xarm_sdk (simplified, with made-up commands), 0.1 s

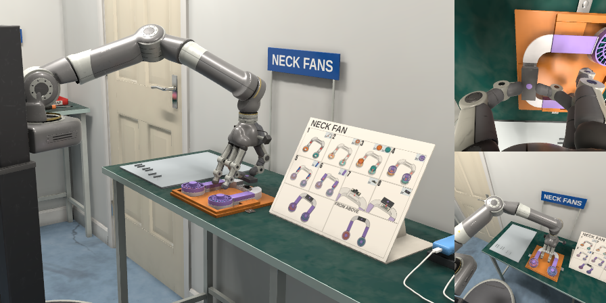R 421 -555 860, 1 3 -100, -96 26 0, 22, tips 0 -25 159, 30 102 174, 0 20 160, -30 95 176. Camera -985 -1645 1378, 75 62 -24, 64 -77 1
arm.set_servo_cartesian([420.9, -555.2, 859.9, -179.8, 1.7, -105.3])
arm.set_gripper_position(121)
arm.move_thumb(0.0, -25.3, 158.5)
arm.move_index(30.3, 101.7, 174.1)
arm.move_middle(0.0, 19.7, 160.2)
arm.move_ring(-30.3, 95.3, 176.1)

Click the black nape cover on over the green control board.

arm.set_servo_cartesian([421.1, -554.9, 850.8, -179.6, 4.6, -105.3])
arm.set_gripper_position(41)
arm.move_thumb(0.0, -15.4, 153.5)
arm.move_index(30.3, 107.7, 169.8)
arm.move_middle(0.0, 5.8, 153.2)
arm.move_ring(-30.3, 95.2, 176.2)
